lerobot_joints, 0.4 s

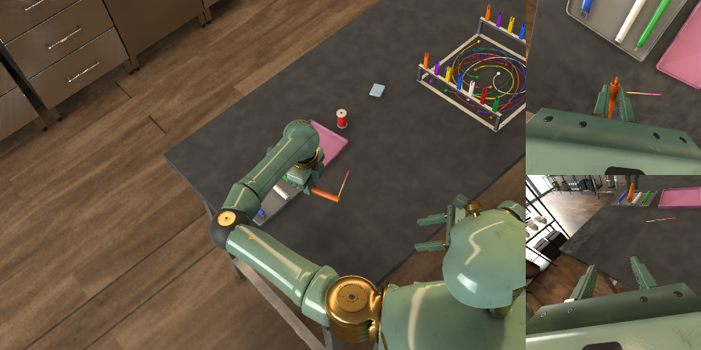R joints 62 22 -75 112 -124 50 -25, 378 125 104, -1 86 -50, 100 1 0, 60. L joints 95 69 -90 95 123 -107 -48, 477 422 109, -1 -1 -100, 95 -31 0, 14. Torso joints 316. Camera -343 149 1399, 53 26 -81, 23 -96 -16
{"right_j1.pos": 62.0, "right_j2.pos": 22.4, "right_j3.pos": -74.9, "right_j4.pos": 112.4, "right_j5.pos": -123.5, "right_j6.pos": 49.7, "right_j7.pos": -24.8, "right_grip.pos": 54, "left_j1.pos": 95.3, "left_j2.pos": 69.5, "left_j3.pos": -89.8, "left_j4.pos": 95.5, "left_j5.pos": 123.3, "left_j6.pos": -106.6, "left_j7.pos": -48.2, "left_grip.pos": 13, "t1.pos": 316.0}

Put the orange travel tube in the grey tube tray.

{"right_j1.pos": 61.9, "right_j2.pos": 22.4, "right_j3.pos": -74.9, "right_j4.pos": 112.3, "right_j5.pos": -123.3, "right_j6.pos": 49.6, "right_j7.pos": -25.0, "right_grip.pos": 54, "left_j1.pos": 90.8, "left_j2.pos": 66.6, "left_j3.pos": -87.2, "left_j4.pos": 67.3, "left_j5.pos": 120.7, "left_j6.pos": -103.2, "left_j7.pos": -85.9, "left_grip.pos": 0, "t1.pos": 316.5}
